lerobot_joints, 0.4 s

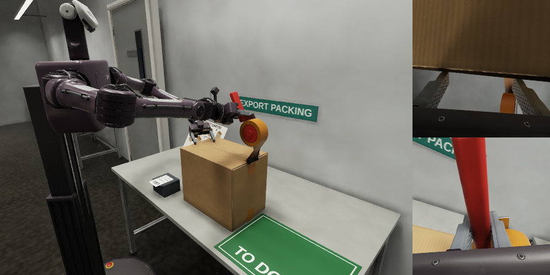R joints 84 45 -97 96 -2 -23 -121, 706 -54 486, 84 48 -25, 53 -69 49, 22. L joints 62 60 -87 88 -22 38 49, 544 142 313, 20 -89 -40, 97 22 0, 90. Torso joints 897. Base. Camera 495 -1042 725, 5 95 -32, 100 -6 -3
{"right_j1.pos": 84.4, "right_j2.pos": 44.5, "right_j3.pos": -97.5, "right_j4.pos": 96.4, "right_j5.pos": -2.2, "right_j6.pos": -22.7, "right_j7.pos": -120.5, "right_grip.pos": 20, "left_j1.pos": 61.6, "left_j2.pos": 60.4, "left_j3.pos": -86.9, "left_j4.pos": 88.1, "left_j5.pos": -21.9, "left_j6.pos": 38.3, "left_j7.pos": 49.2, "left_grip.pos": 82, "t1.pos": 897.1, "forward.pos": 0.0, "left.pos": 0.0, "turn_left.pos": 0.0}

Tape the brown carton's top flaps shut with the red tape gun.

{"right_j1.pos": 85.7, "right_j2.pos": 40.9, "right_j3.pos": -102.1, "right_j4.pos": 101.2, "right_j5.pos": 2.6, "right_j6.pos": -32.3, "right_j7.pos": -127.7, "right_grip.pos": 0, "left_j1.pos": 62.0, "left_j2.pos": 60.3, "left_j3.pos": -87.3, "left_j4.pos": 88.1, "left_j5.pos": -22.8, "left_j6.pos": 37.5, "left_j7.pos": 49.1, "left_grip.pos": 82, "t1.pos": 893.6, "forward.pos": -0.1, "left.pos": 0.1, "turn_left.pos": 0.0}
